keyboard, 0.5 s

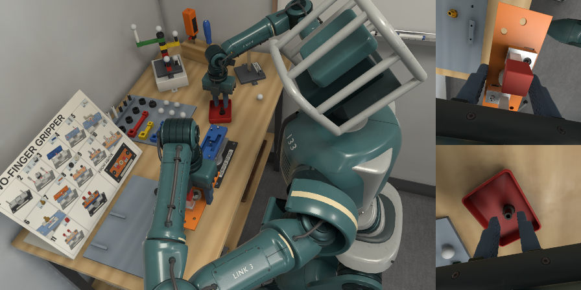R -78 876 974, -1 100 1, 94 1 -35, 26. L -122 683 449, -1 100 0, 94 0 -35, 57. Base. Camera 931, -8 75 66, 99 10 0

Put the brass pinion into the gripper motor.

R> a14 r81 s32 L> x10
